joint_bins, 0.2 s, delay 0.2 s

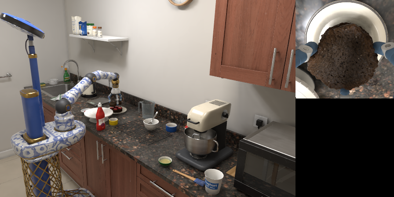R joints -18 58 -3 47 3 77 67, 657 178 91, -1 0 -100, 63 -78 -1, 98, tips 0 -57 147, 49 29 146, -50 29 147. Torso joints 576. Base. Camera -676 -1717 871, 65 70 -31, 74 -68 1

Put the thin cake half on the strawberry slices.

128 130 128 128 128 125 128 171 128 128 128 128 128 128 128 128 128 128 128 128 128
